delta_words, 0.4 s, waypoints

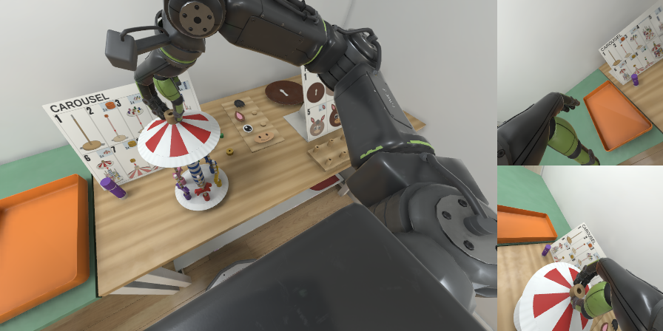R -163 248 311, 0 100 1, -89 0 45, 19, tips 15 30 124, 24 63 125, 7 65 125, -10 43 55, -22 42 50. L -570 186 -31, 1 100 -1, 48 -1 -88, 96, tips 15 12 123, 21 -106 124, 4 -106 125, -13 -107 122, -28 -104 102. Base. Head -29 54. Camera 583, 0 81 58, 100 0 0

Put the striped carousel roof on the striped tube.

R right 2 down 42 near 2 close 15t501519494i498491497m500490496r500500500l501500501 L right 0 B500500500 E500500
